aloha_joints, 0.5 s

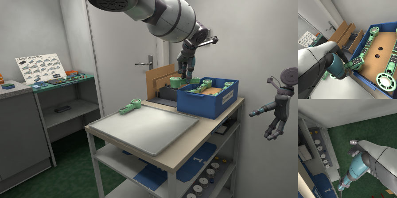R joints -17 13 -5 137 26 -97 142, 302 -120 789, 39 72 -58, -41 -42 -81, 119, tips 21 -14 152, 30 130 154, 6 130 155. L joints 106 46 -111 124 44 -60 73, 599 76 1005, 0 4 -100, -94 34 2, 10, tips 22 -37 153, 23 -78 155, 9 -56 79. Torso joints 540. Base. Camera -59 763 1237, 78 -53 -33, -58 -81 -7
[1.856, 0.811, -1.932, 2.172, 0.775, -1.047, 1.276, 0.08, 0.022, -0.037, 0.153, 0.023, -0.078, 0.155, 0.009, -0.056, 0.079, -0.299, 0.229, -0.095, 2.393, 0.456, -1.687, 2.476, 1.00, 0.021, -0.014, 0.152, 0.030, 0.130, 0.154, 0.006, 0.130, 0.155, 0.540, 0.000, 0.000, 0.000]

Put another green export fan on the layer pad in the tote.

[1.754, 0.491, -1.839, 2.137, 0.793, -1.619, 1.942, 0.00, 0.024, -0.054, 0.149, 0.026, -0.061, 0.150, 0.009, -0.056, 0.079, -0.301, 0.228, -0.096, 2.393, 0.455, -1.685, 2.476, 1.00, 0.021, -0.014, 0.152, 0.030, 0.130, 0.154, 0.006, 0.130, 0.155, 0.541, 0.000, 0.000, 0.000]
